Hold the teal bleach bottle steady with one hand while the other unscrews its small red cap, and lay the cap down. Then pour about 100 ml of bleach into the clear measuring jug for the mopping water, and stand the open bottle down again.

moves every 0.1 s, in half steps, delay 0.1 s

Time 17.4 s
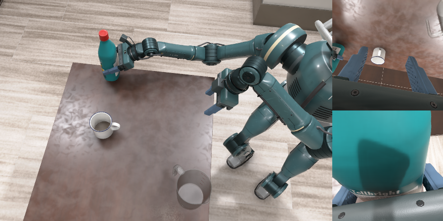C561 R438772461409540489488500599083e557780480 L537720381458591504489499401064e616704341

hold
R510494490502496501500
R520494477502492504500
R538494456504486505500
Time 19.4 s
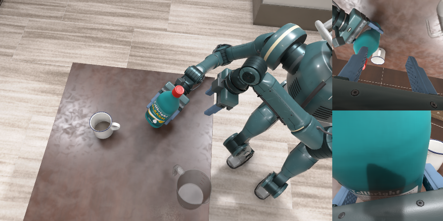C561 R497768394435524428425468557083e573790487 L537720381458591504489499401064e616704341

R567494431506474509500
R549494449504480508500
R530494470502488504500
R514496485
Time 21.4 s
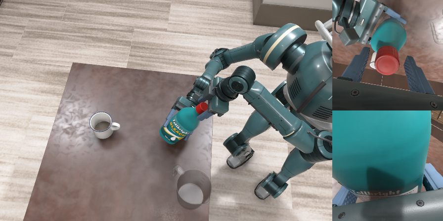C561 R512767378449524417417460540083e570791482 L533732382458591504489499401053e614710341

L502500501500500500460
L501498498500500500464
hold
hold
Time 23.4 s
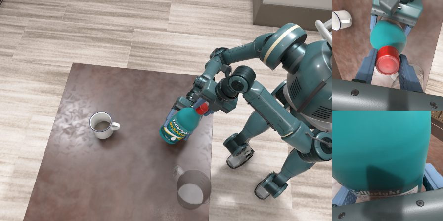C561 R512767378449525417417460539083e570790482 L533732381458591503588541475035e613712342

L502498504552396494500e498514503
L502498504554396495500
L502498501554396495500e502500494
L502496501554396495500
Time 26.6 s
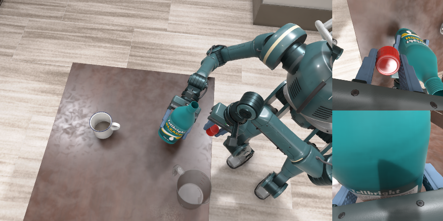C561 R509767378456530415411472536083e565786483 L542743365467594507418468548034e620719325

R485494504499492474500 L493638500467590498500
R485494504498494476500 L490636500468584499500
R486494502498494479500 L486632499471576498500
R490496500500494483500 L484614498477562498500
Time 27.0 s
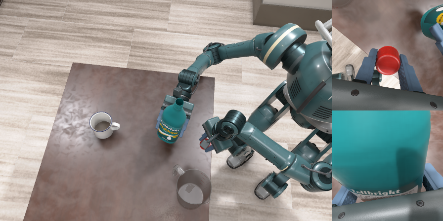C561 R506767378467537413406490532083e560782482 L540772365474596504465487593034e619731325

R494496501501496488500 L486592499484544498500
L490564500490526500500
L494542501494512501500
L498528499
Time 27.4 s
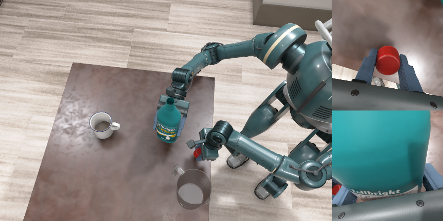C561 R504766378473540412404499529083e558780481 L537792365476597500498499600034e617740329

L501524498
L501514498
R500498503498500499500 L500504500
hold
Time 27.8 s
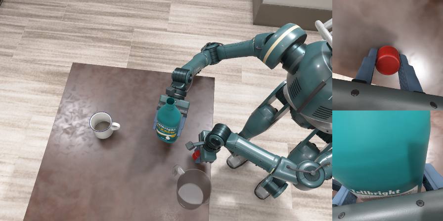C561 R504766378473540412404499529083e558780481 L537797365476597500500500600034e617742329

hold
R501496498 L502498501500500500519
hold
hold
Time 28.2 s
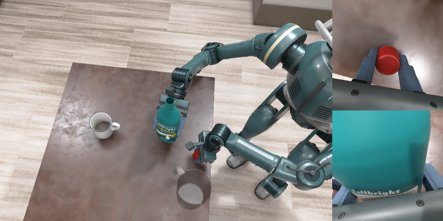C561 R504767378473539412404500529083e558780481 L537797365476597500500500600035e617742329

hold
hold
hold
R500496497503500502500 L504488498500500500535
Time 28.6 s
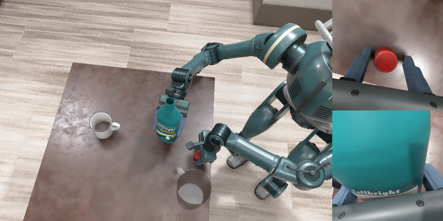C561 R504767378473539412404500529083e558780481 L537797365476597500500500600053e617742329

R498496493508500506500 L510472493
R496494485516500512500 L519446484500500503500
R496496475521500516500 L527424478500500507500
R494492468526500519500 L531412466497496518500
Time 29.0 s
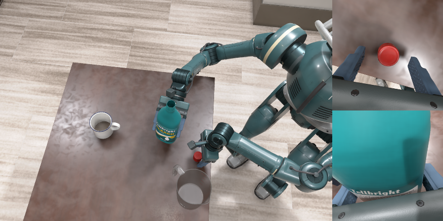C561 R504766377472543414404494529083e556779479 L539791363475597500500500600076e618739326

R492492467529500522500 L534412455495494526500
R491490466529500524500 L533420450495492534500
R492492467530500523500 L533430450495492536500
R492492467530500523500 L532436451496492539500
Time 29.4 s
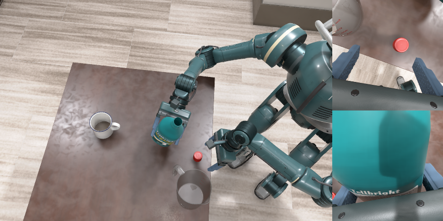C561 R502766370464554424407474526083e549774470 L545774355459591496496503600088e628732312

R491490468529502522500 L532438451496494539500
R491490468529500524500 L532442451496494539500
R492490471529500524500 L533446450496494539500
R491492478530500523500 L532450451497494538500
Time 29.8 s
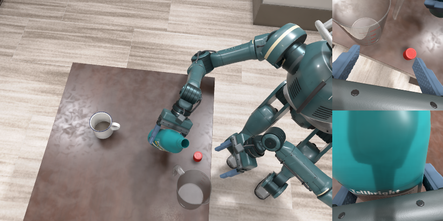C561 R499765363454563438413454518083e545768458 L552761344435576490490504599088e643731300

R491492486530500523500 L533452450497494538500
R491494498529500522500 L533456450497494538500
R492496507529500522500 L535458451496494539500
R492492511530500523500 L531464456497494538500
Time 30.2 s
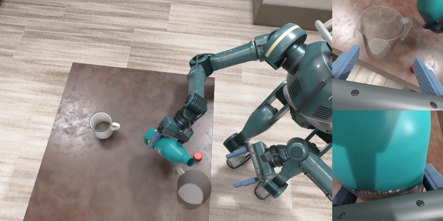C561 R497764360443567452422438507083e542763450 L559751334417555486485503599088e660734292

R490488513530500523500 L528468459498494533500
R493484512527500520500 L523478470499496524500
R496484509524500518500 L515486484499498514500
R498486506516500515500e492476494 L506492492
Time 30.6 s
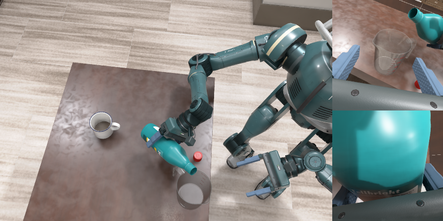C561 R495763362433566466432427492083e541758448 L565744326408534482480500598088e673739289

R499488504511500508500e492474501 L502498497499500502500
R499492504505500504500 L500500500
hold
L500500500
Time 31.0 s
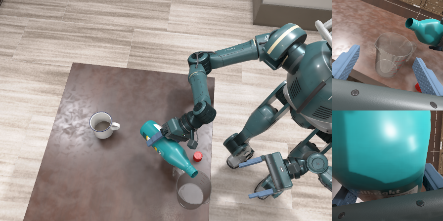C561 R495761363428564472438423485083e539754447 L565743325407531481480500598088e675740289

hold
hold
hold
R498494503505500504500
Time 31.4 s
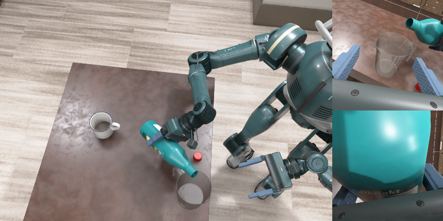C561 R495761363428564472438423485083e539754447 L565743325407531481480500598088e675740289

R492490507510500507500e495482504
R490486510513500510500e492472504
R489486512514500511500e492470504
R494488508513500510500e494476501
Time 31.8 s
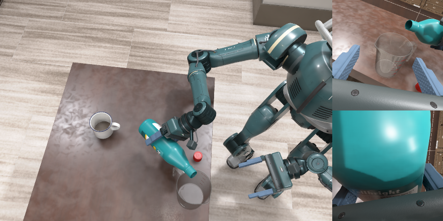C561 R493760364425562476441422481083e538751447 L565743325407531481480500598088e675740289

R496488505510500507500e496480499
R498488503508500506500e497484498
R499490504508500506500e496480502
R500490503506500505500e496478502
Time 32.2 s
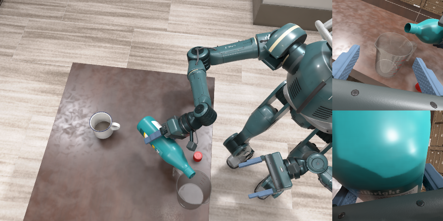C561 R492758365422559480445420475083e537747447 L565743325407531481480500598088e675740289

R502490501506500505500e497482500
R500488500506500505500e497480500
R502490501506500505500e497480500
R500490503506500505500
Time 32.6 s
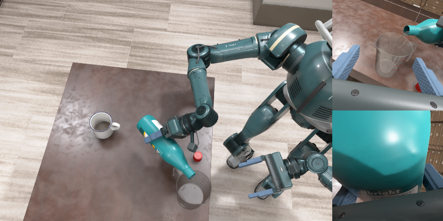C561 R491757366420557483449419470083e537743447 L565743325407531481480500598088e675740289

R502490501505500504500
R500492500503500502500
hold
hold
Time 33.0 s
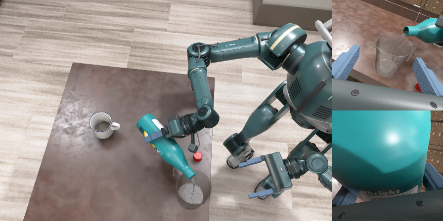C561 R491755366418556486451419467083e537741446 L565743325407531481480500598088e675740289

hold
hold
hold
hold
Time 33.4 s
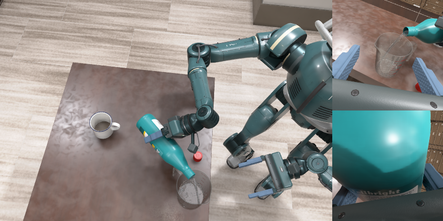C561 R491755366418555486451419467083e537741446 L565743325407531481480500598088e675740289

hold
hold
hold
hold
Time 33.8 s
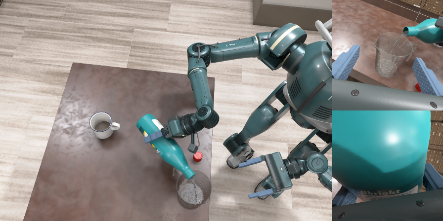C561 R491755366418556486451419467083e537741446 L565743325407531481480500598088e675740289

hold
hold
hold
hold
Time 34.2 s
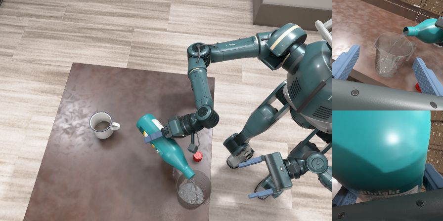C561 R491755366418556486451419467083e537741446 L565743325407531481480500598088e675740289

hold
hold
hold
hold
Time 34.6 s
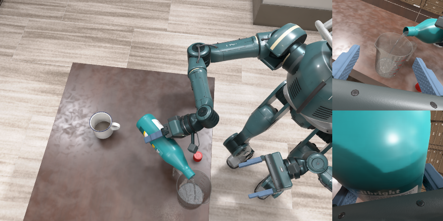C561 R491755366418556486451419467083e537741446 L565743325407531481480500598088e675740289

hold
hold
hold
hold
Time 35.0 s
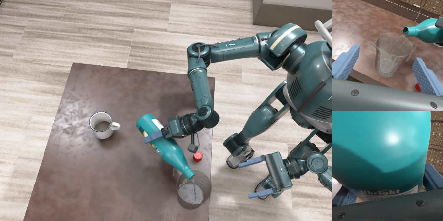C561 R491755366418556486451419467083e537741446 L565743325407531481480500598088e675740289

R503504500494500495500
R505510496486500489500
R506518495478500483500
R508520493470500480500
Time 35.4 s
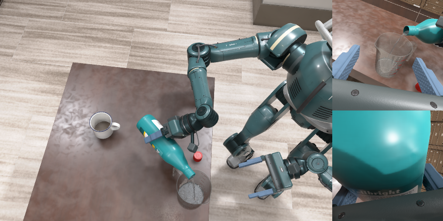C561 R491757366420558483448420471083e537742447 L565743325407531481480500598088e675740289

R512522491468500476500
R511516488468500476500
R511514488468500476500
R510514490468500476500
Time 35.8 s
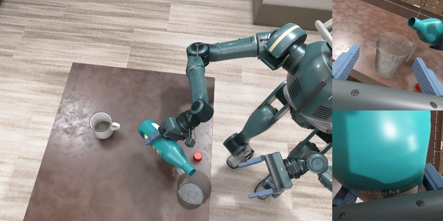C561 R493761364430564469436424489083e537746452 L565743325407531481480500598088e675740289

R510512490468500476500
R511506488470500477500
R510500490476500482500
R508496493482500487500
